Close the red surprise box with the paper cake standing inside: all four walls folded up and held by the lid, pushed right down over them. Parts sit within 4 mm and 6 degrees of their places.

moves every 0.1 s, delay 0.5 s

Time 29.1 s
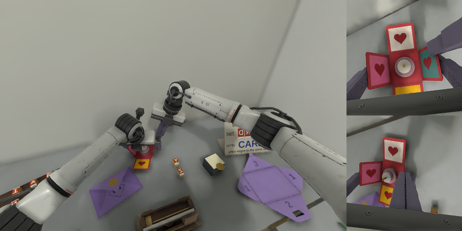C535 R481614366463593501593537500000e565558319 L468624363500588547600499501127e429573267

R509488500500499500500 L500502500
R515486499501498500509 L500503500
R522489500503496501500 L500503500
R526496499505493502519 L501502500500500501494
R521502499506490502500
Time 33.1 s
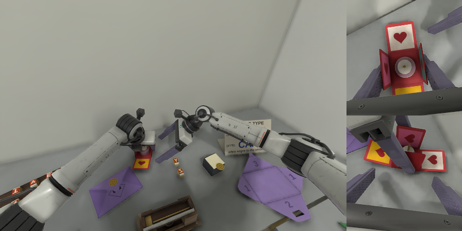C535 R483622360430572500500500600128e585572309 L467625364500588547600500501072e430573268

R490501500 L500506500
R496500500 L500513500
R501499500 L500517500
R502498500 L501517500
R502498500 L500514500
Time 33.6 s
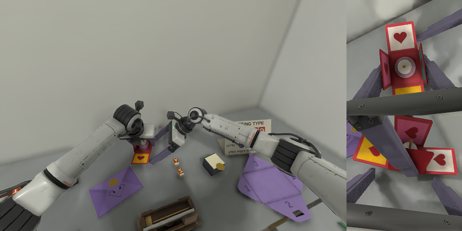C535 R476625360430572499499500600128e579573310 L467617364500588547600500501072e429570269

R501498500500500500460 L501509500
R500499500500500500460 L501505500
R499499500500500500460 L501504500
hold
R500500500500500500490
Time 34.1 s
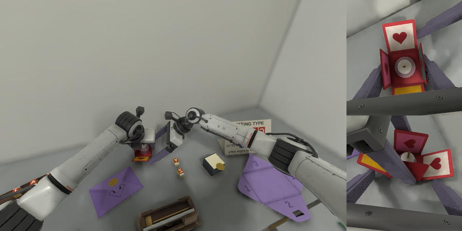C535 R475625360431572500500500600128e578573311 L467624364500588547600500501072e429572268

R500502500500500500486
R500501500 L500501500
hold
L500501500500500500540
R500501500 L500501500500500500540
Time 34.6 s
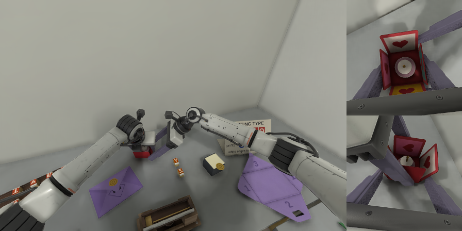C535 R475624360431572500500500600090e578573311 L467626364500588547600500501072e430573268

L500501500500500500540
R500502500500500500497 L500501500500500500540
L498501500500500500523
hold
hold
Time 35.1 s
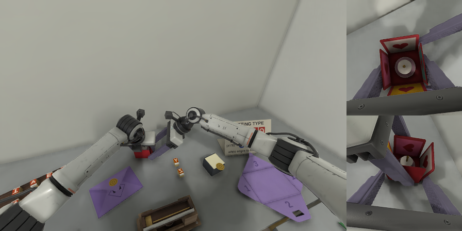C535 R475624360431572500500500600080e578573311 L467626364500588547600500501072e430573268

hold
hold
R500500500500500500503
hold
hold
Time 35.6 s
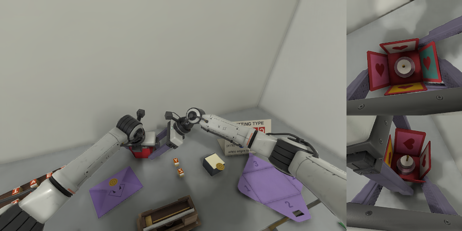C535 R475625360430572500500500600077e578573311 L468626364500588547600500500112e429573268

L491500500
L484499500
R500500500500500500497 L486495501500500500497
L495491501e498499500
R501500500500500500509 L500489500e501499501
L504491500500500500490
L509493501
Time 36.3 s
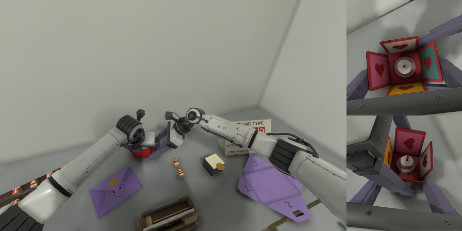C535 R475625360430572500500500600081e578573311 L466626364500588547600500500116e429573267

L512497500500500500461
L509500500
L504501500
hold
hold
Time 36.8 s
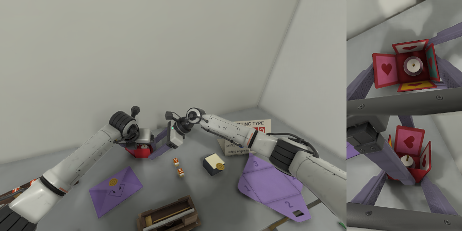C535 R475625360431572500500500600078e578573311 L463622364500588547600500500106e427573267

hold
hold
hold
hold
R499500500500500500497
